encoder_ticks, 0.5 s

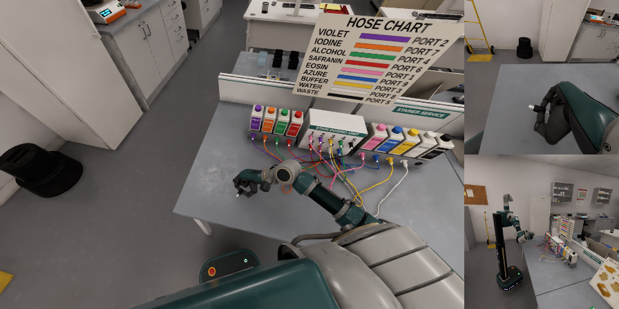R joints -11 46 -16 116 67 -53 -3, 352 -118 869, -25 38 -89, 85 53 -1, 2, tips 17 34 106, 18 58 108, 7 45 63, -10 42 56, -22 41 51. Torso joints 805. Base. Head -15 56. Camera 121 -19 1514, 54 -14 -83, -26 -97 0
1924,2568,1863,3372,2815,1445,2010,2,17,34,106,18,58,108,7,45,63,-10,42,56,-22,41,51,805,0,0,2048,1877,2686

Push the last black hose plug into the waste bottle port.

1922,2569,1865,3372,2817,1446,2008,0,19,41,103,20,50,104,7,45,62,-11,42,56,-21,41,51,805,-34,-62,2050,1877,2686
